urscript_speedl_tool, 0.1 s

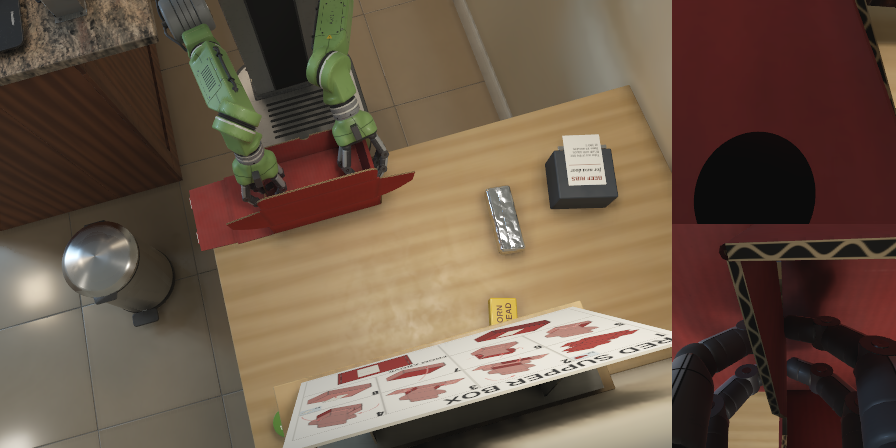R -251 1232 446, 5 97 -25, 97 1 26, 0, tips 19 -8 146, 18 6 139, -18 7 143, -18 -8 143. L -12 1223 489, 33 70 -64, 92 -9 38, 22, tips 19 8 146, 18 -30 143, -18 -21 145, -18 8 145. Base. Camera 1253, -7 95 29, 100 8 0

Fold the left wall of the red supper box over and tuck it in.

speedl(in_tool([0.000, 0.000, 0.000, 0.00, 0.00, 0.00]), a=5) # right
rq_move(255) # right
set_thumb([0.000, 0.000, 0.000]) # right
set_index([0.000, -0.010, -0.010]) # right
set_middle([0.000, 0.000, 0.000]) # right
set_ring([0.000, 0.000, 0.000]) # right
speedl(in_tool([-0.042, 0.006, -0.040, 0.06, -0.03, -0.01]), a=5) # left
rq_move(214) # left
set_thumb([0.000, 0.000, 0.000]) # left
set_index([0.000, 0.000, 0.000]) # left
set_middle([0.000, 0.000, 0.000]) # left
set_ring([0.000, 0.000, 0.000]) # left
set_base([0.000, 0.000, 0.00])
